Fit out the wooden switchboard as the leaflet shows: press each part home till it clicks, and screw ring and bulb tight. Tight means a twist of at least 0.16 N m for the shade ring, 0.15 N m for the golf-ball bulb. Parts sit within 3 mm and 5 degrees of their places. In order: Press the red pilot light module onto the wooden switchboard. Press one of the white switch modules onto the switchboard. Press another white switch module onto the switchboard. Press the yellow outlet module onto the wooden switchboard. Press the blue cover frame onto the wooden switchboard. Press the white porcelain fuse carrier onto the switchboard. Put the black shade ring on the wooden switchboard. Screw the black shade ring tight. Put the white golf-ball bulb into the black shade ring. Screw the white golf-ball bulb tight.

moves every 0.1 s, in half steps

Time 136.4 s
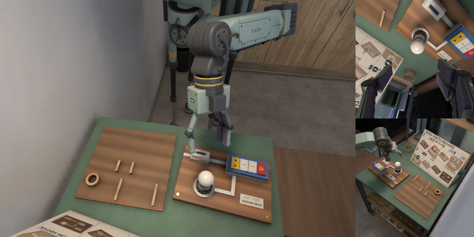C554 R514617315504587451591517537081e575587406

done
